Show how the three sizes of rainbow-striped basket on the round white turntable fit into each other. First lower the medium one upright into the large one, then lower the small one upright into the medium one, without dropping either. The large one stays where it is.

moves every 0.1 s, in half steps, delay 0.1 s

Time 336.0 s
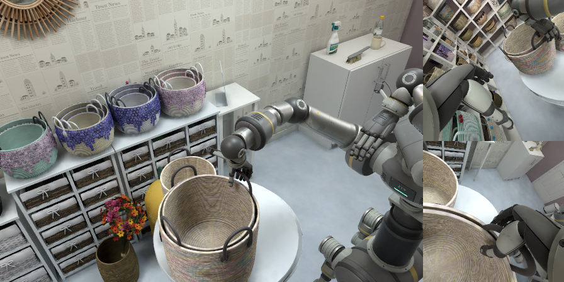C537 R515701455485597482552523583042t513512605i518567605m503567605r490567602l476569592e568655494 L604645427500600500584500554081t513510603i518411604m503410605r489410602l476412586e652633372

R501510503
R501512503
R500512500
R500512500
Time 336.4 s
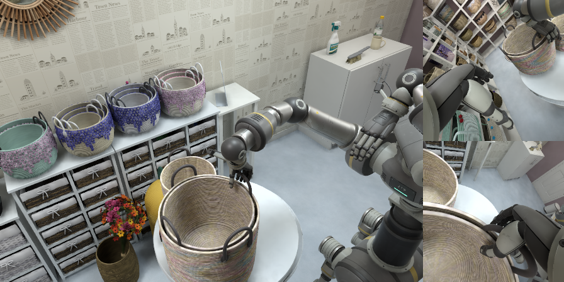C537 R515703455485597482552523583042t513512605i518567605m503567605r490567602l476569592e568656495 L604645427500600500584500554081t513510603i518411604m503410605r489410602l476412586e652633372

R500512500
R500512500
R500510500
R500510500
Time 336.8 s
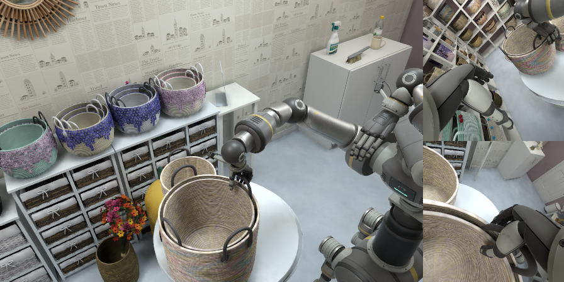C537 R515706455485597482552523583042t513512605i518567605m503567605r490567602l476569592e567657495 L604645427500600500584500554081t513510603i518411604m503410605r489410602l476412586e652633372

R500512500
R500512500
R500510500
R500510500
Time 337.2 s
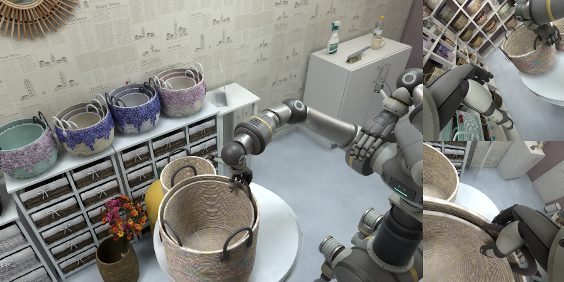C537 R515708455485597482552523583042t513512605i518567605m503567605r490567602l476569592e567657495 L604645427500600500584500554081t513510603i518411604m503410605r489410602l476412586e652633372

R500512500
R500512500
R500512500
R500512500
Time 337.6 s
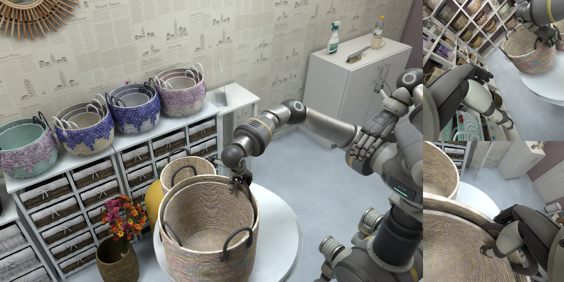C537 R515711455485597482552523583042t513512605i518567605m503567605r490567602l476569592e567658496 L604645427500600500584500554081t513510603i518411604m503410605r489410602l476412586e652633372

R500508500
R500504500
hold
hold
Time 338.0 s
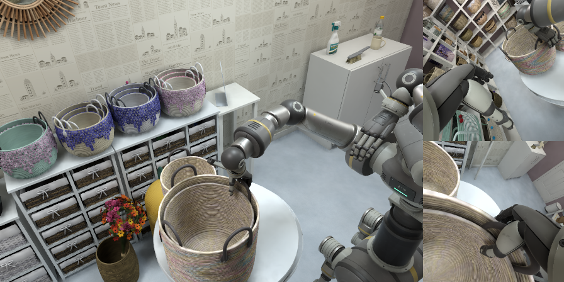C537 R515712455485597482552523583042t513512605i518567605m503567605r490567602l476569592e566659496 L604645427500600500584500554081t513510603i518411604m503410605r489410602l476412586e652633372

R500502500
R500506500
R500508500
R500508500t499499499
R500510500
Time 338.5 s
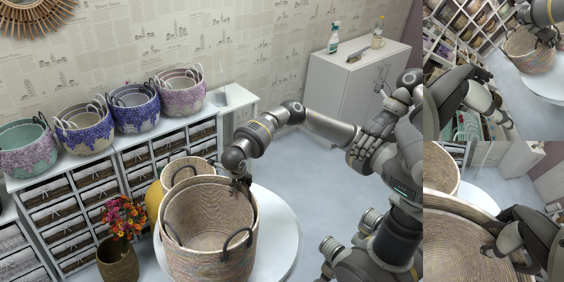C537 R515713455485597482552523583042t513512605i518567605m503567605r490567602l476569592e566659496 L604645427500600500584500554081t513510603i518411604m503410605r489410602l476412586e652633373

R501512503
R501510503t500501500
hold
Rt500502501
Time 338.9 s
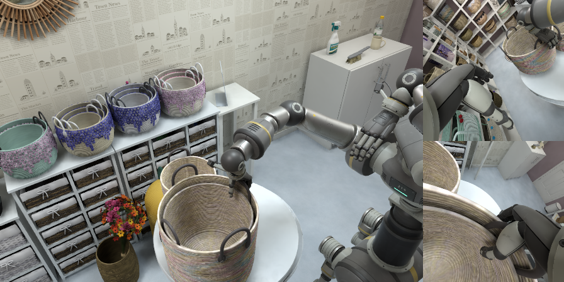C537 R515715455486597482552523583044t512510604i518567605m503567605r490567602l476569592e566660496 L604645427500600500584500554081t513510603i518411604m503410605r489410602l476412586e652633372

hold
hold
hold
R499486502500498500500
R498468504
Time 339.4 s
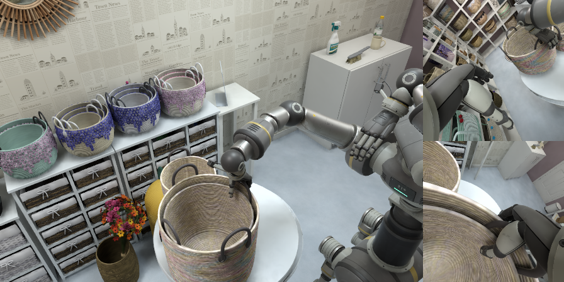C537 R515715455486597482551522583042t512512605i518567605m503567605r490567602l476569592e566660496 L604645427500600500584500554081t513510603i518411604m503410605r489410602l476412586e652633372

R497450505499496502500
R495442506499494502500
R489436508500490500500
R485438513500484500500
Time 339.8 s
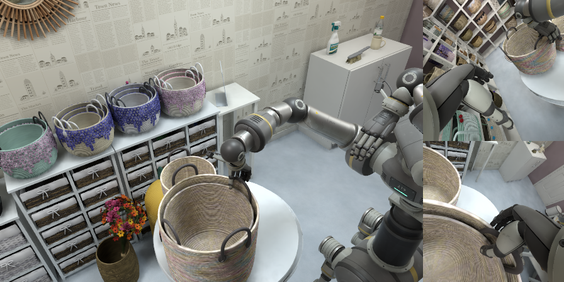C537 R514704457486597482548523585042t512512605i518567605m503567605r490567602l476569592e568656495 L604644427500600500584500554081t513510603i518411604m503410605r489410602l476412586e652633373

R477444529501480503500
R471452548505478504500
R464472567506478507500
R462492581506478510500
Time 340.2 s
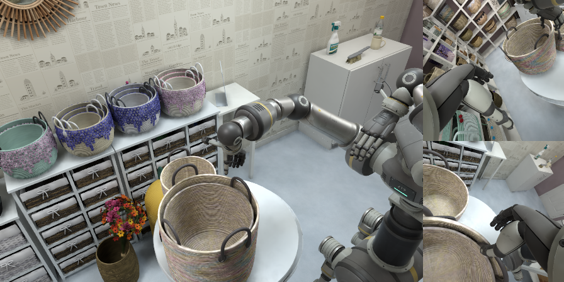C537 R509692464487597481535522591042t512512605i518567605m503567605r490567602l476569592e570653495 L604645427500600500584500554081t513510603i518411604m503410605r489410602l476412586e652633373

R462508590506484510500
R463516593509494509500l500499500
R468526591509506509500i500499500m500499500
R471534590506516510500r500499500
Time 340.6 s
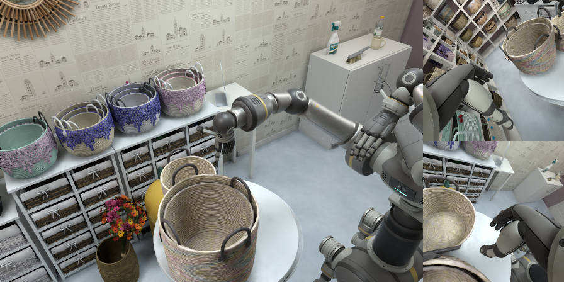C537 R501694484482597486525519595042t512512605i518567605m503567605r490567602l476568592e571654506 L604645427500600500584500554081t513510603i518411604m503410605r489410602l476412586e652633372

R473540591506520510500
R471542590507520508500
R472550584507520508500t500501500
R474558574507518508500
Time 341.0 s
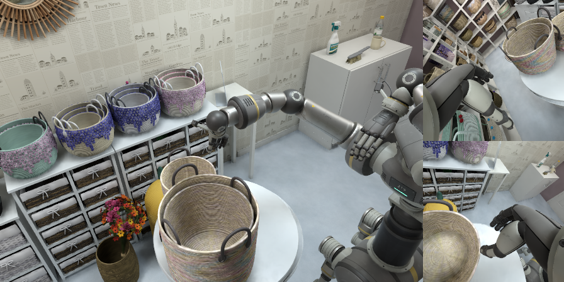C537 R494703503475596493537516591041t512512605i518566605m503566605r490566602l476568592e570658514 L604645427500600500584500554081t513510603i518411604m503410605r489410602l476412586e652633372

R474568554504510506500
R477572535
R483562516
R490546506
